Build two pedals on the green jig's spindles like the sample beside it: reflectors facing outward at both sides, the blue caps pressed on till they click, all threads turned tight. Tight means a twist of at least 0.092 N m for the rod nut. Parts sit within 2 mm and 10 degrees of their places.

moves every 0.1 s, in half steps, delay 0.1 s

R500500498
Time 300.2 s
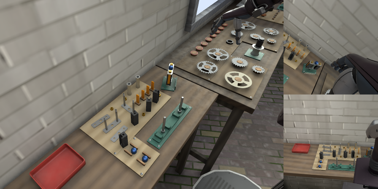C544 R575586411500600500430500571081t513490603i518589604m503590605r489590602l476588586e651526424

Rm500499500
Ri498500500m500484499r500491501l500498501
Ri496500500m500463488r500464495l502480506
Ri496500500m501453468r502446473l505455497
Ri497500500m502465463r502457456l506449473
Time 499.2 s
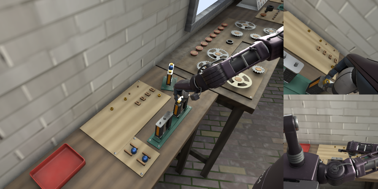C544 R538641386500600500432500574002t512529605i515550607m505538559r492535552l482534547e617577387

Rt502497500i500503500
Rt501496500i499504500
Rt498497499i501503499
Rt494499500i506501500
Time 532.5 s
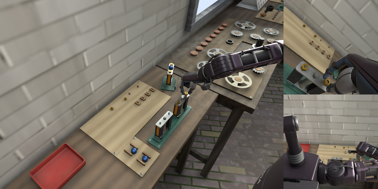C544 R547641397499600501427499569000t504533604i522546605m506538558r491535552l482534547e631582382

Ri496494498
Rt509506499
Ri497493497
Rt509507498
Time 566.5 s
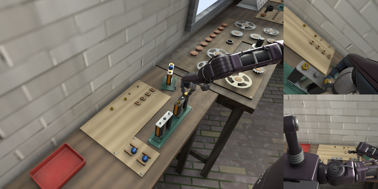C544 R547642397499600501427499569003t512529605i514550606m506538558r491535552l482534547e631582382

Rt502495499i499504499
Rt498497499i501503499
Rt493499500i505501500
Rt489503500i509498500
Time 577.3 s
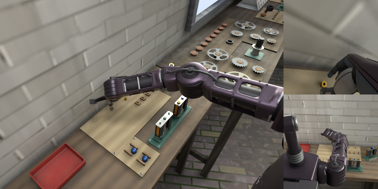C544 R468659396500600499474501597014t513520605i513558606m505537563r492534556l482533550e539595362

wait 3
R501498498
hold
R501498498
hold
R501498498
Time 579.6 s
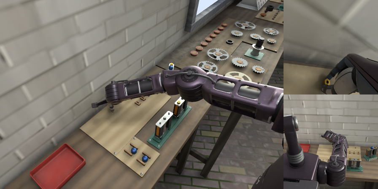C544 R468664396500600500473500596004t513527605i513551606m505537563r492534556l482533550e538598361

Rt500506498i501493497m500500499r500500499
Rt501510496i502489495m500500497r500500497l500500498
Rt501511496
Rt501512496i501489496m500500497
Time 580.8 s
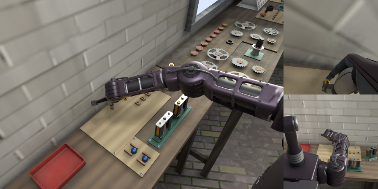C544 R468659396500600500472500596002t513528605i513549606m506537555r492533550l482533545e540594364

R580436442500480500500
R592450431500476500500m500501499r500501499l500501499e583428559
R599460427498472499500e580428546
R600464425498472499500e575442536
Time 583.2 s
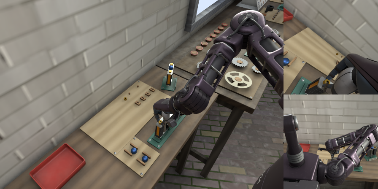C544 R518641360500600500433500574003t513528605i513548606m506538553r491536547l482535543e577567386

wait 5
Rt501503499i501497499m500500501r500500501l500500501
Rt500495500i500505500m500500502r500499502
Rt498496500i501505500l500499502
Rt495498500i505503500m500500502r500500502
Rt491501500i508499500m500500502
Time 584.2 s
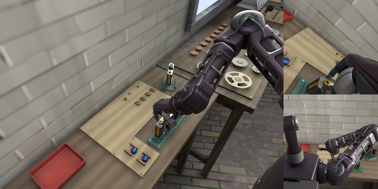C544 R518641360500600500433500574008t512524605i514552606m506538555r491535549l481534544e577567386

Rt490504500i509496500r500500502l501500501
Rt494505500i506494500m500500502l501500501
Rt500508500i500493499
Rt507510499i496490498l500500501
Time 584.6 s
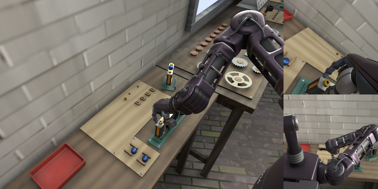C544 R518641360500600500433500574003t503528605i524548606m506538557r491535551l482534545e577567386

Rt508511498i494489497
Rt509506499i496493498r500500501
Rm500500501
Rt509506499i497493497
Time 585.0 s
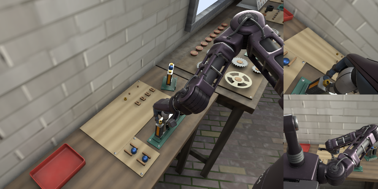C544 R518641360500600500433500574000t505531605i520546606m506538558r491535552l482534546e577567386

Rt509507498
Rt509508497i497492496
Ri497491496
Rt508510497i497491497
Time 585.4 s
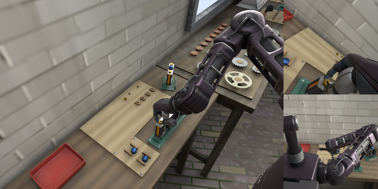C544 R518641360500600500433500574002t509528605i517547606m506538559r491535552l482534546e577567386

hold
Rl501500501
Rt503499500i498501500
R499498496t503496500i498504500
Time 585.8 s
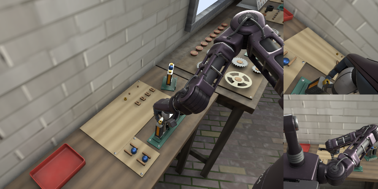C544 R518641360500600500433500574003t512528605i515548607m506538559r491535552l482534547e577567386

Rt502496499i498504499
Rt497497499i502503499
Rt492500500i507500500
Rt489503500i510497500
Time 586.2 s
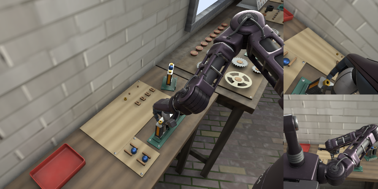C544 R517641360500600500433500574009t512524605i514552606m506538559r491535552l482534547e577567386

Rt491505500i509496500
Rt497507500i503494500
Rt504509499i498491498
Rt508511499i494488497
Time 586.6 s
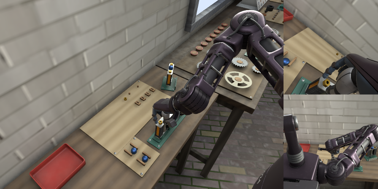C544 R518641360500600500433500574001t503529605i523547606m506538559r491535552l482534547e577567386

Rt509507499i495492497
Rt509506499i496493498
Ri497493497
Rt508507498i497492497
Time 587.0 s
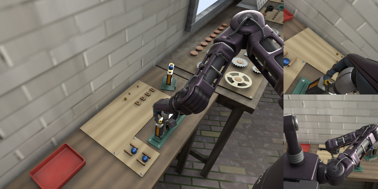C544 R517641360500600500433500574000t506530605i520546607m506538559r491535552l482534547e577567386

Rt508508497
Rt508509497i497491496
Rt508510497i497491496
hold
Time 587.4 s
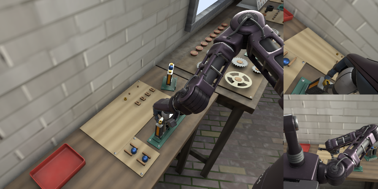C544 R517641360500600500433500574002t509528605i517548606m506538559r491535552l482534547e577567386

hold
Rt503500500i499500500
Rt502497500i499503500
Rt502495500i499504500
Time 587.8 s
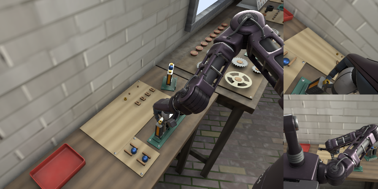C544 R518641360500600500433500574004t513527605i513550606m506538559r491535552l482534547e577567386

Rt499497500i501503500
Rt494499500i505501500
Rt490502500i509498500
Rt489505500i509496500
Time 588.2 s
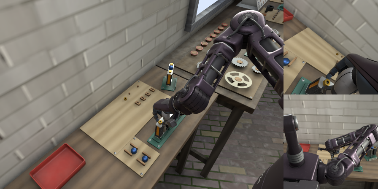C544 R518641360500600500433500574008t509524605i518552606m506538559r491535552l482534547e577567386

Rt494506499i505494499
Rt502508499i500492499
Rt508510498i496490497
Rt508510498i495489497
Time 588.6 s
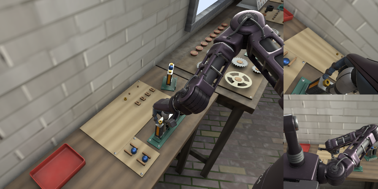C544 R518641360500600500433500574000t504531605i523546606m506538559r491535552l482534547e577567386

R500500498t509506499i496493498
hold
Ri496493497
Rt508507498
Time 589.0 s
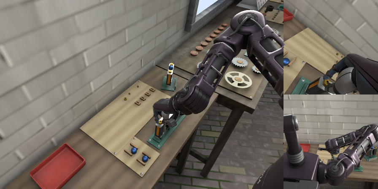C544 R518641360500600500433500574000t507530605i520546607m506538559r491535552l482534547e577567386

Rt508508497i496491496
Rt508509497i497491496
Rt508510497
hold
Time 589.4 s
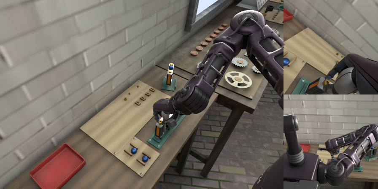C544 R517641360500600500433500574003t512528605i515548606m506538559r491535552l482534547e577567386

Ri500490497
Rt502499499i499502500
Rt501496500i498504500
Rt500496500i500504500
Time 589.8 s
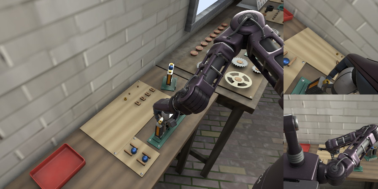C544 R518641360500600500433500574006t514526605i513551606m506538559r491535552l482534547e577567386

Rt496497500i504502500
Rt491500500i508499500
Rt489504500i510496500
Rt492506500i507495500
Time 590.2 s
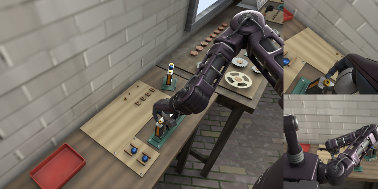C544 R518641360500600500433500574008t508524605i519552606m506538559r491535552l482534547e577567386

Rt499507499i502494499
Rt505509499i496491498
Rt508510499i494489497
Rt509506500i496492498
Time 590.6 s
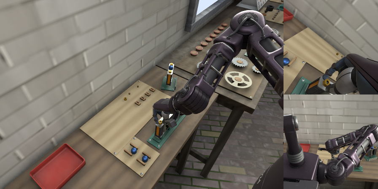C544 R518641360500600500433500574000t505531605i522545606m506538559r491535552l482534547e577567386

Rt509506499i497493497
Ri497493497
Rt508507498
Rt508508497i496492496
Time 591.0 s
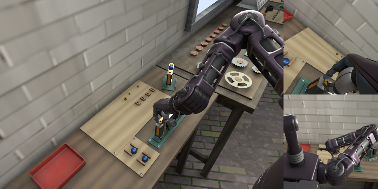C544 R518641360500600500433500574000t507530605i519547606m506538559r491535552l482534547e577567386

Rt508509497
hold
Rt507511497i499490497
hold
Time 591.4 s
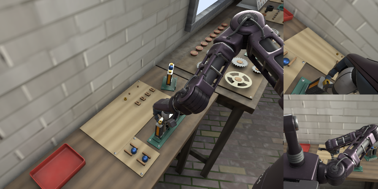C544 R518641360500600500433500574002t511528605i516548606m506538559r491535552l482534547e577567386

Rt503499500i498500500
Rt502496500i498503500
Rt502495499i499504499
Rt498497499i501503499
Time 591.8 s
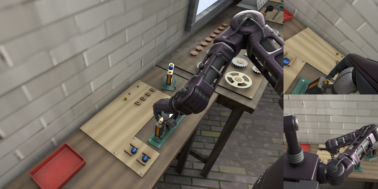C544 R517641360500600500433500574006t514526605i513551607m506538559r491535552l482534547e577567386

Rt493499500i506501500
Rt489503500i509498500
Rt490505500i509495500
Rt496507500i505494500
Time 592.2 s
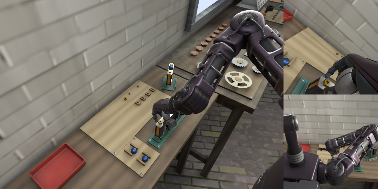C544 R518641360500600500433500574007t505525605i520551606m506538559r491535552l482534547e577567386

Rt503509500i499492499
Rt508511499i495489498
Rt510507499
hold
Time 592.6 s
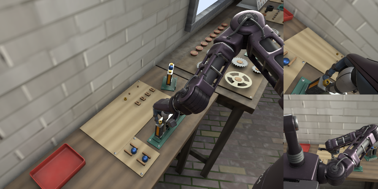C544 R518641360500600500433500574000t505532605i522545606m506538559r491535552l482534547e577567386

Ri496493497
Rt508507498i496493497
Rt508508497i496493496
Rt509510497i497493497
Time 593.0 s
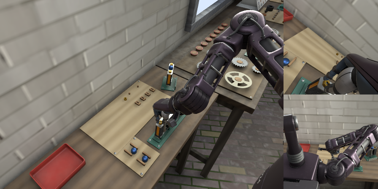C544 R517641360500600500433500574001t507528605i518545606m506538559r491535552l482534547e577567386

Ri497492496
Rt508511497
hold
Rt503500499i498500500
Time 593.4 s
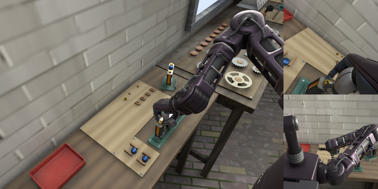C544 R518641360500600500433500574003t512528605i514548606m506538559r491535552l482534547e577567386

Rt502498499i499502500
Rt502496500i499504500
Rt500497500
Rt495498500i504502500
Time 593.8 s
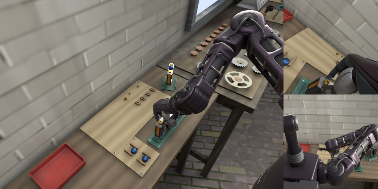C544 R518641360500600500433500574008t514524605i513552606m506538559r491535552l482534547e577567386

Rt490501500i508499500
Rt489504500i510496500
Rt493506500i507495500
Rt500508500i501493499
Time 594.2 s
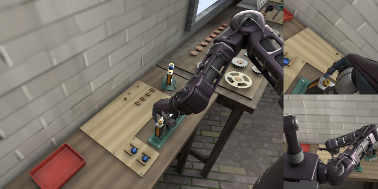C544 R518641360500600500433500574006t504526605i522550607m506538559r491535552l482534547e577567386

Rt506510499i496490498
Rt509511498i495489496
Rt509506499i496492498
hold
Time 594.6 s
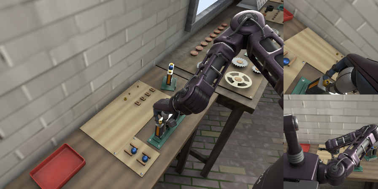C544 R518641360500600500433500574000t505532605i521545606m506538559r491535552l482534547e577567386

Rt509506498i496493497
hold
Rt508508497i496492496
Rt508509497
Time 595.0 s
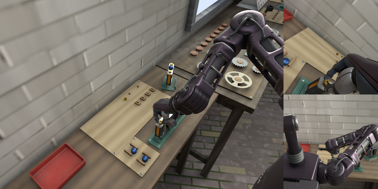C544 R517641360500600500433500574001t508529605i518547606m506538559r491535552l482534547e577567386

Rt508510497i497491496
hold
Ri500490497
Rt502499500i499501500
